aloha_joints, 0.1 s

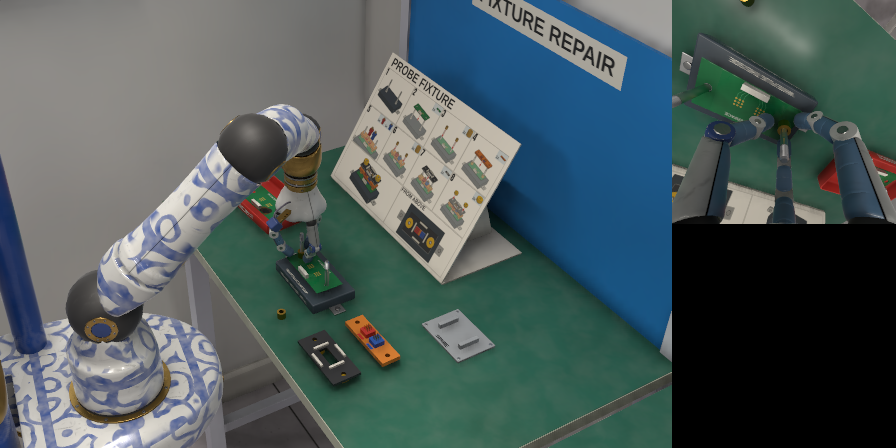R joints 16 41 60 107 -41 58 -36, 446 210 51, -1 1 -100, -15 99 1, 28, tips 0 -22 146, 19 11 147, -19 11 146. Torso joints 498. Base. Camera -8 -1093 1131, 30 75 -60, 93 -37 0
[0.287, 0.711, 1.055, 1.872, -0.723, 1.009, -0.633, 0.20, 0.000, -0.022, 0.146, 0.019, 0.011, 0.147, -0.019, 0.011, 0.146, 0.498, 0.000, 0.000, 0.000]

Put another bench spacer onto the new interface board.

[0.304, 0.684, 1.082, 1.854, -0.690, 1.044, -0.656, 0.20, 0.000, -0.022, 0.146, 0.020, 0.011, 0.147, -0.020, 0.012, 0.146, 0.498, 0.000, 0.000, 0.000]
